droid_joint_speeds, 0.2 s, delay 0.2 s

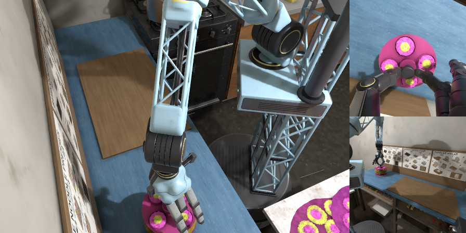R joints -37 42 33 104 -32 43 -51, 367 578 179, -1 0 -100, -75 66 0, 28, tips 0 -27 176, 30 103 172, 0 25 178, -30 104 172. Torso joints 585. Base. Camera 294 915 947, 11 -66 -75, -99 -15 -1

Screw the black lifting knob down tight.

[-0.32, -0.10, -0.45, 0.01, 0.47, -0.12, 1.51, 0.91, 0.000, 0.000, 0.000, 0.000, 0.003, -0.005, 0.000, 0.000, 0.000, 0.000, -0.009, 0.003, 0.000, 0.000, 0.000, 0.00]
